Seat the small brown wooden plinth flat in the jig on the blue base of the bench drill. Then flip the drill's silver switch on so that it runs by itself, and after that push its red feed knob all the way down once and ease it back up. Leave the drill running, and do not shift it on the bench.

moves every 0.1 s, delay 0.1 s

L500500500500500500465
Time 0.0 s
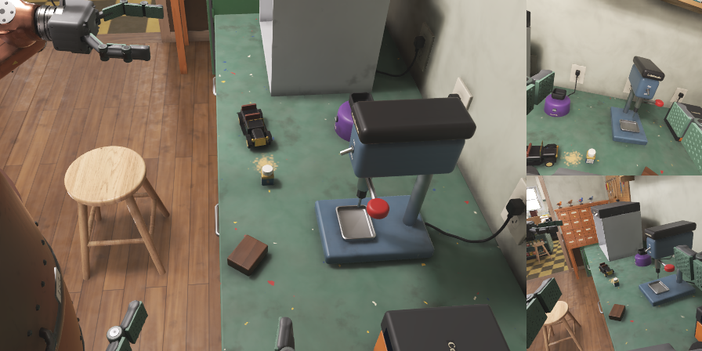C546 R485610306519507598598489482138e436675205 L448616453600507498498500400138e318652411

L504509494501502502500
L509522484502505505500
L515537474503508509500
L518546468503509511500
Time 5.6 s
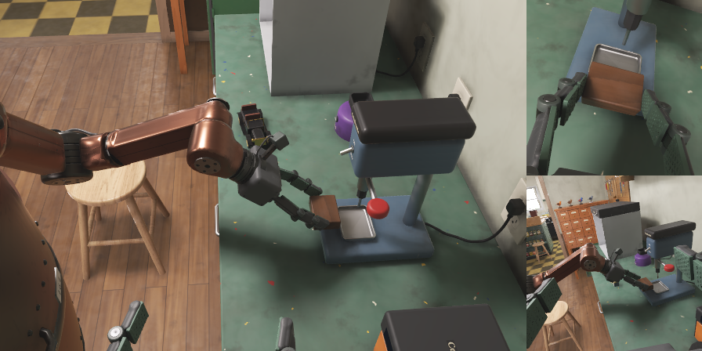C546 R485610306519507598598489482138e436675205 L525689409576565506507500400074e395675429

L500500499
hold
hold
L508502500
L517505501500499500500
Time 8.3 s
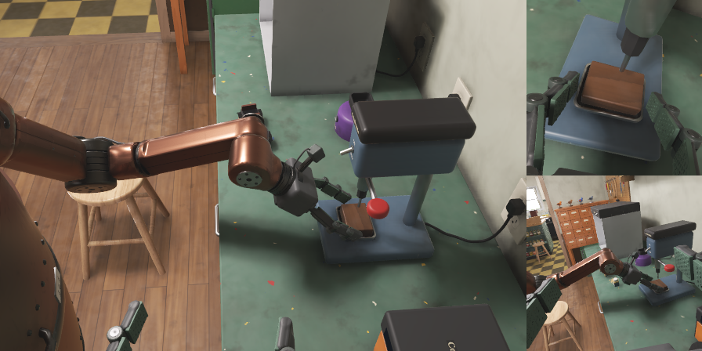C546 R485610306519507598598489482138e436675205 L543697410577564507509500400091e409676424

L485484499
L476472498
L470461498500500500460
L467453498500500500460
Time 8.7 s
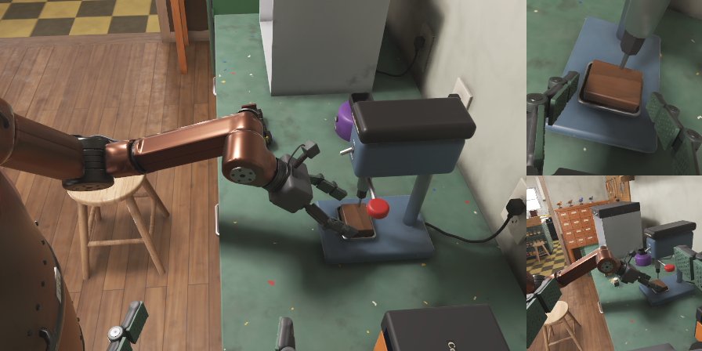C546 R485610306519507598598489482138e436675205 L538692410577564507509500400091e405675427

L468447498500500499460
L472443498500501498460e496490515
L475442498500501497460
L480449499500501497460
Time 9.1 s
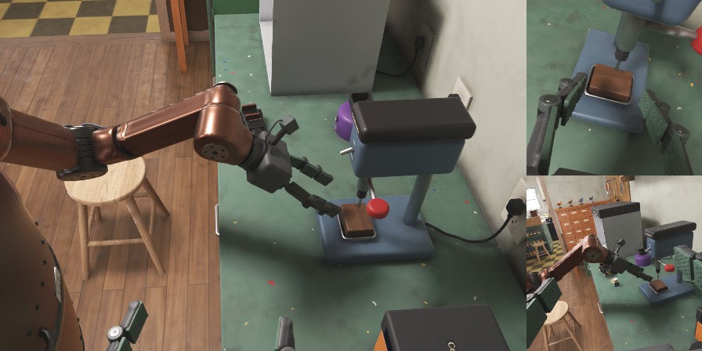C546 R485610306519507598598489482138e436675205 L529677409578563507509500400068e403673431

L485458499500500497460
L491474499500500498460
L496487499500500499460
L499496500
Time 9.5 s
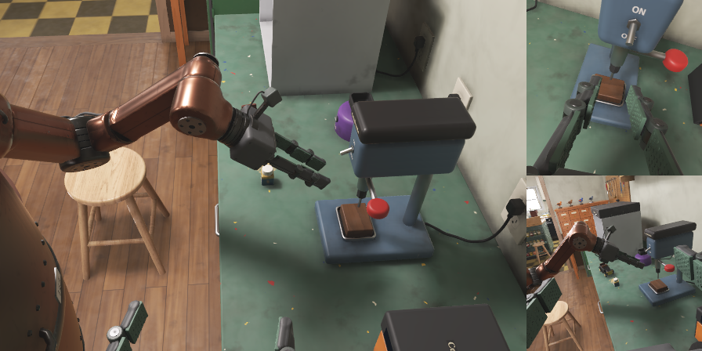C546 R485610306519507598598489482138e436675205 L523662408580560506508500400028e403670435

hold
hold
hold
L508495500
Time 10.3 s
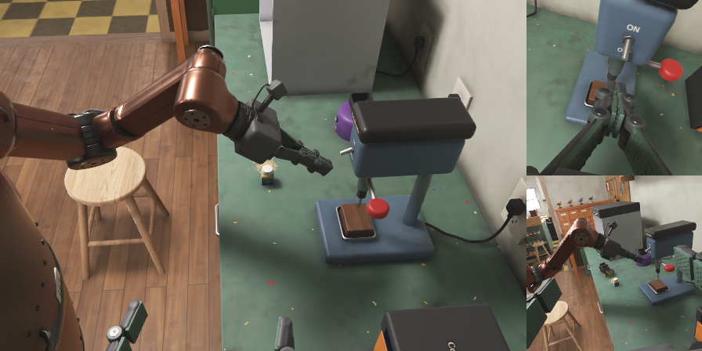C546 R485610306519507598598489482138e436675205 L526659409580560506508500400000e408668435

L507485501
L502487500
L500487500
L500487500
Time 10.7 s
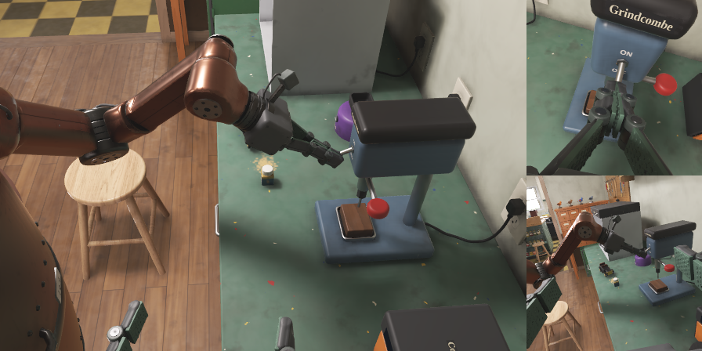C546 R485610306519507598598489482138e436675205 L530654409579561506508500400000e414666436

L501485500
L502488500
hold
hold
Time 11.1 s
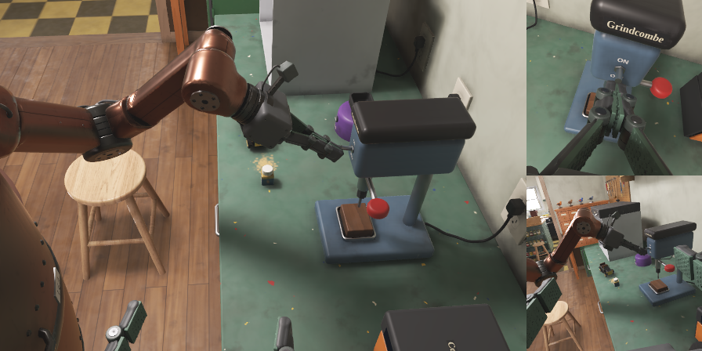C546 R485610306519507598598489482138e436675205 L530650409580560506508500400000e416664437

hold
hold
hold
hold
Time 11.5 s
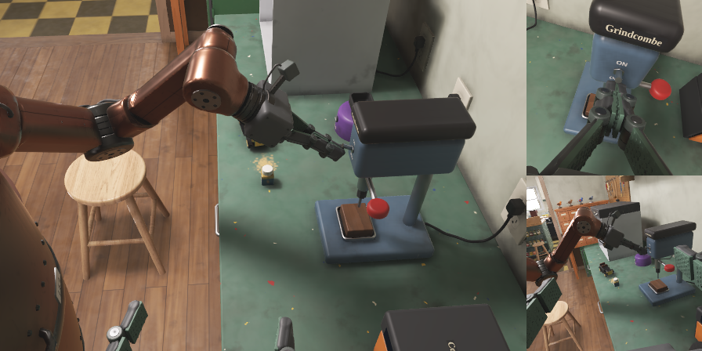C546 R485610306519507598598489482138e436675205 L530650409580560506508500400000e416664437

hold
hold
hold
hold
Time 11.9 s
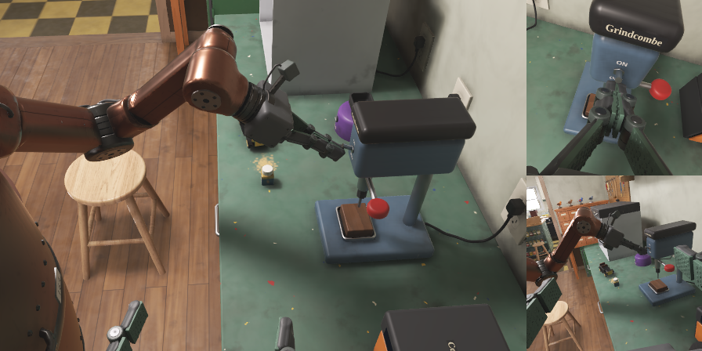C546 R485610306519507598598489482138e436675205 L530650409580560506508500400000e416664437

hold
hold
L490500498
L482501494500500501500
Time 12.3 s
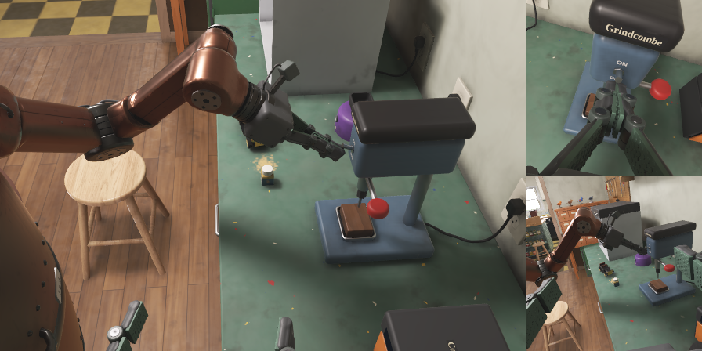C546 R485610306519507598598489482138e436675205 L530650409580560506508500400000e416664437

L481501477500500505500
L490500459499500510500
L505499444499500515500e563475492
L518500441499500517500e574458497
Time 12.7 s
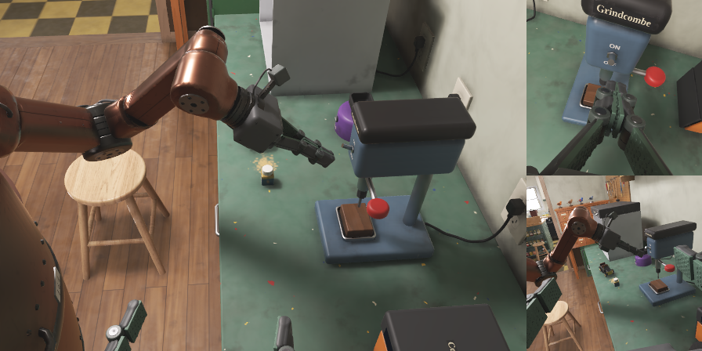C546 R484610306519507598598489482138e436675205 L525651403577563506508500400000e417664437

L532502457500500515500e568445505
L543504476500500512500e555444507
L551506494499500509500e542457501
L552507501498501507500
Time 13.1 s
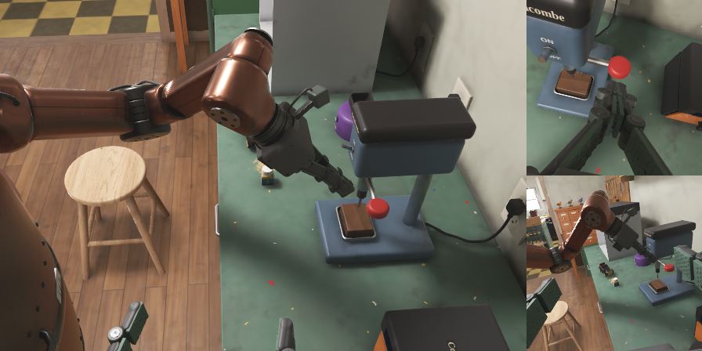C546 R485610306519507598598489482138e436675205 L536652387564576506508501400000e443645437

L541512503
L526517502499501502500
L512519501
L504519501
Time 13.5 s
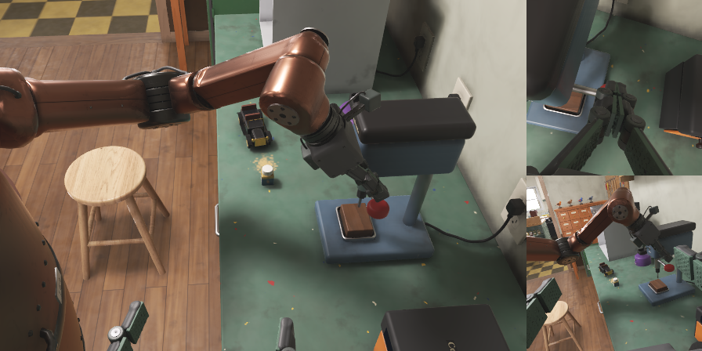C546 R485610306519507598598489482138e436675205 L548655388560580505508500400000e449642434

L501517500
L500517500
L500515500
L499515500
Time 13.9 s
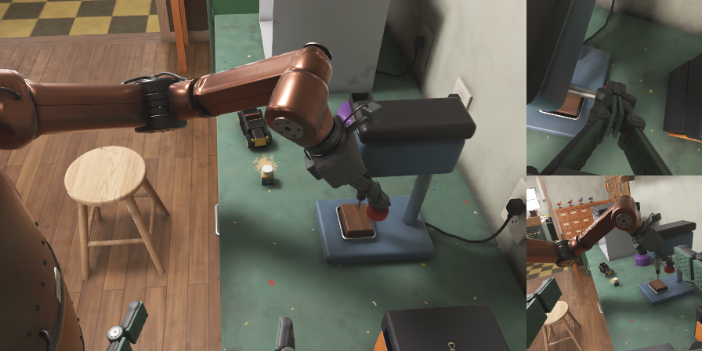C546 R485610306519507598598489482138e436675205 L549661388560580505508500400000e447645434

L499514500
L499513500
L500511500
L500510500
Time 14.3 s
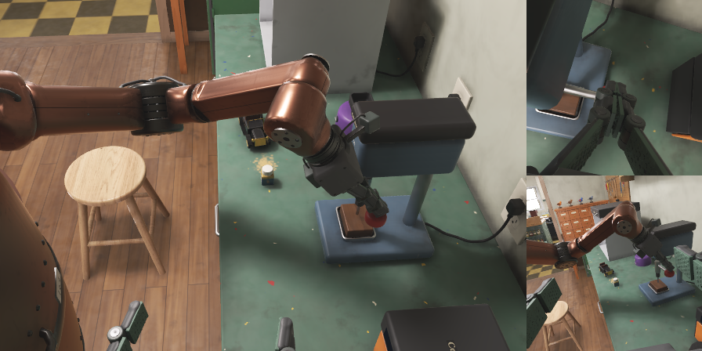C546 R485610306519507598598489482138e436675205 L549665388561579505508500400000e445647434

hold
hold
hold
hold
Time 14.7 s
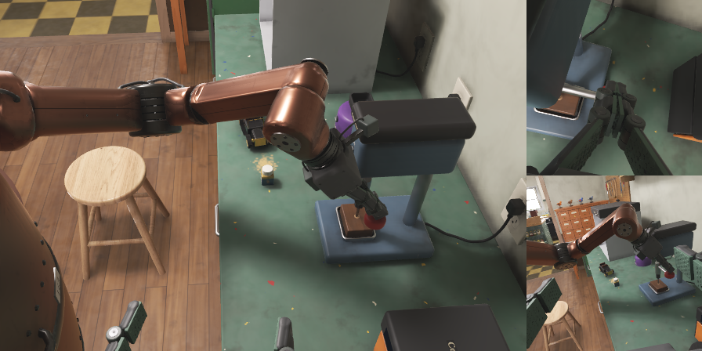C546 R485610306519507598598489482138e436675205 L549666388561579505508500400000e445648434

L500501500
L500496500
L500491500
L500486500
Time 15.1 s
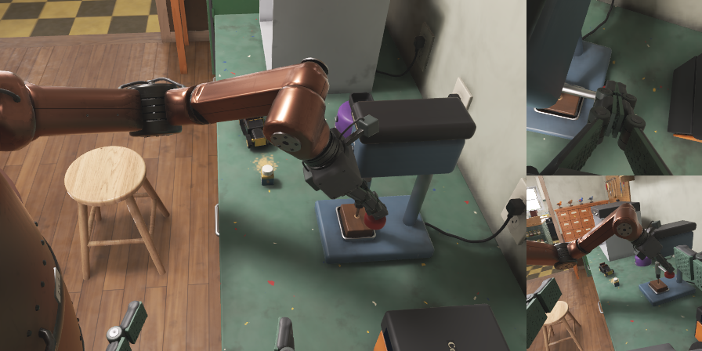C546 R485610306519507598598489482138e436675205 L549666388561579505508500400000e445647434

L499485500
L500485500
L500485500
L500484500e506495498
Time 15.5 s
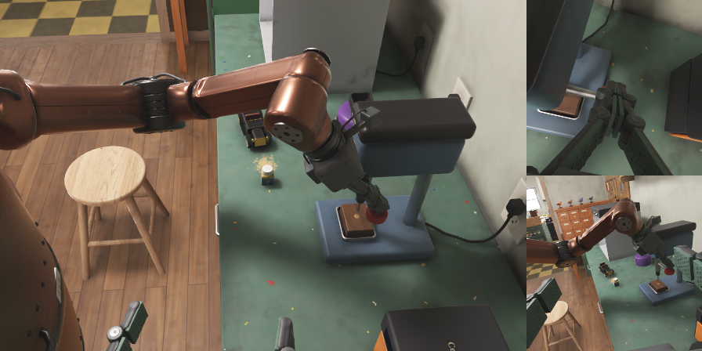C546 R485610306519507598598489482138e436675205 L549662388560580505508500400000e447645434

L499480500
L496475499500500498500
L484474495501500493500
L469476489501500486540
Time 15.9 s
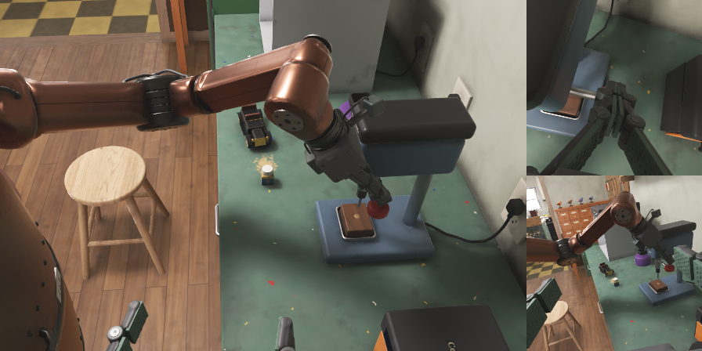C546 R485610306519507598598489482138e436675205 L549656388560580504508500400000e449643434

L454482483501500480540
L446487480501500477540e455524517
L448493480501500479540e457524512
L457496483501500484540
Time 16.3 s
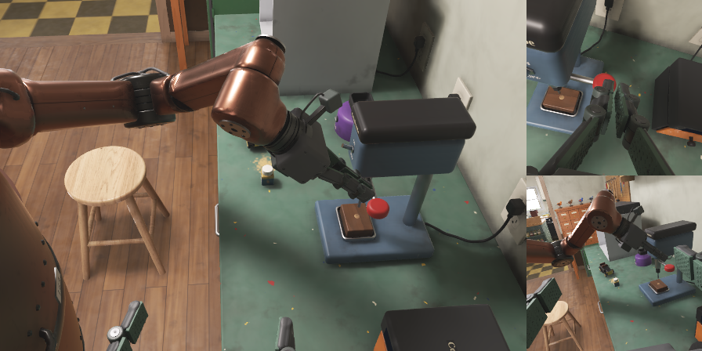C546 R485610306518507598598489482138e436675205 L534648382577564506508500400014e435649440

L473498489501500490540
L487499494500500495540
L496500498500500499534
hold
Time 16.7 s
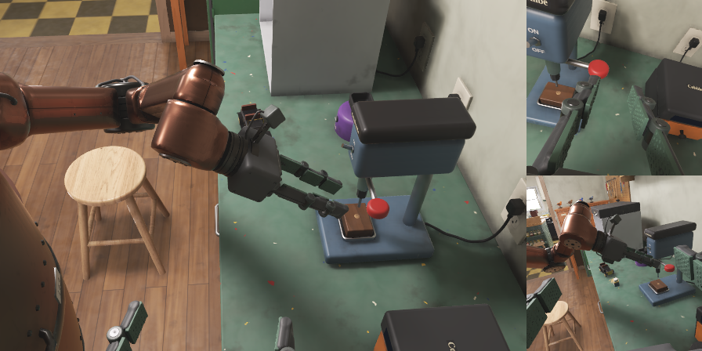C546 R485610306519507598598489482138e436675205 L525648379584554507508500400045e430652441

hold
hold
L500500500
hold
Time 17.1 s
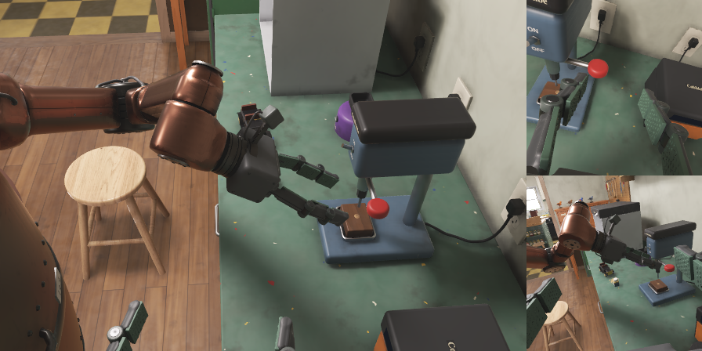C546 R485610306519507598598489482138e436675205 L525648379584554506508500400070e430652441

hold
L500500500
hold
hold
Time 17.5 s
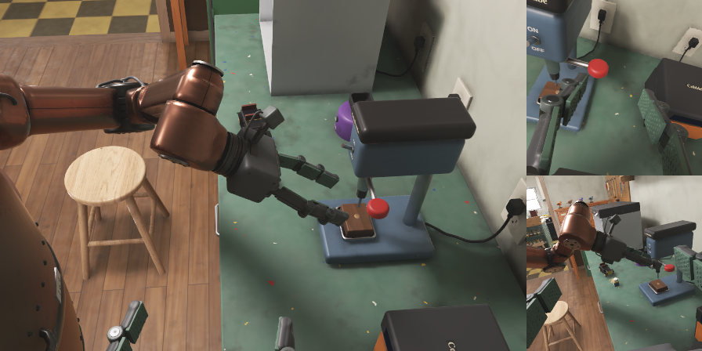C546 R485610306519507598598489482138e436675205 L525648379584555506508500400070e430652441

hold
hold
hold
hold
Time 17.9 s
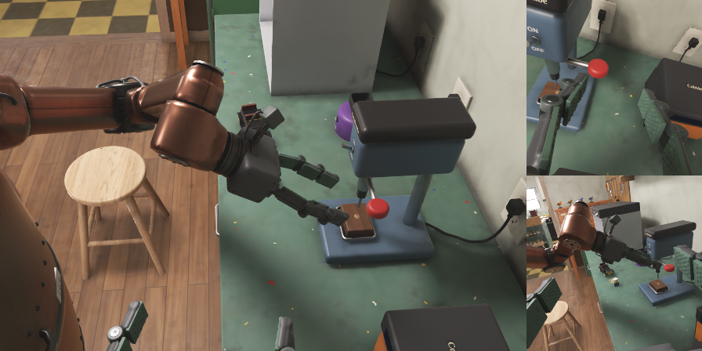C546 R485610306519507598598489482138e436675205 L525648379584555506508500400070e430652441

hold
hold
hold
hold
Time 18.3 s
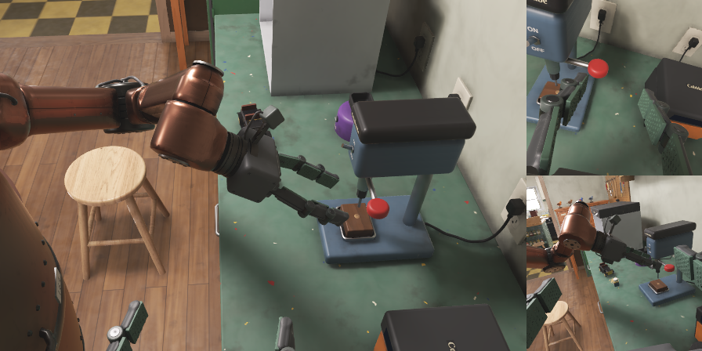C546 R485610306519507598598489482138e436675205 L525648379584555506508500400070e430652441

hold
hold
hold
hold
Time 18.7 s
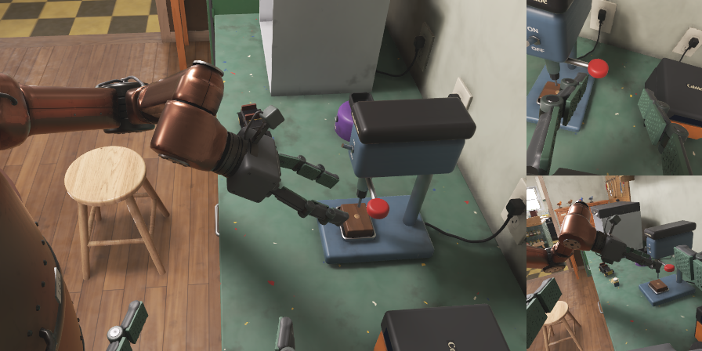C546 R485610306519507598598489482138e436675205 L525648379584555506508500400070e430652441

hold
hold
hold
hold
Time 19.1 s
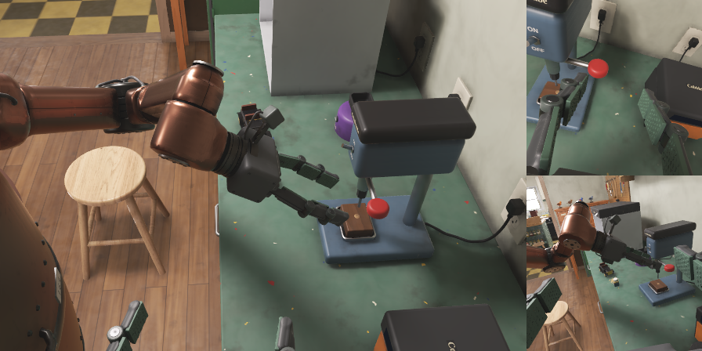C546 R485610306519507598598489482138e436675205 L525648379584555506508500400070e430652441

hold
hold
hold
hold
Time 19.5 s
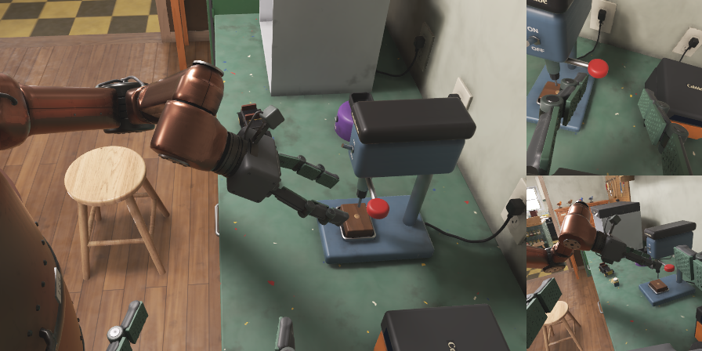C546 R485610306519507598598489482138e436675205 L525648379584555506508500400070e430652441

hold
hold
hold
hold
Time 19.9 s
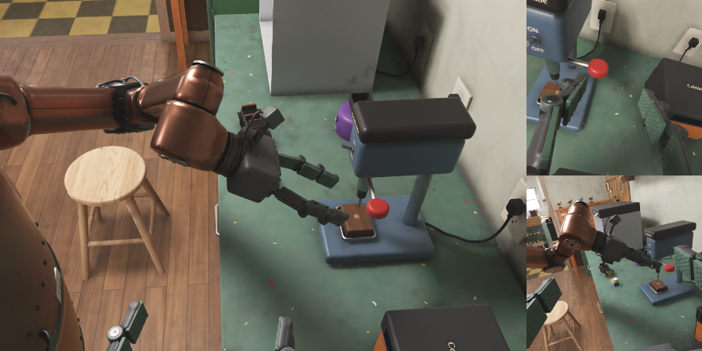C546 R485610306519507598598489482138e436675205 L525648379584555506508500400070e430652441

hold
hold
hold
hold
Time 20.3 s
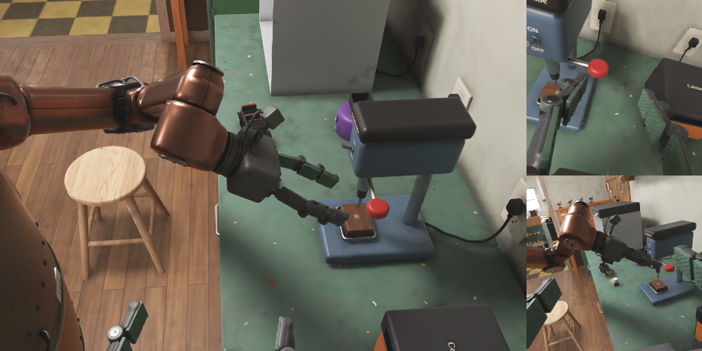C546 R485610306519507598598489482138e436675205 L525648379584555506508500400070e430652441

done
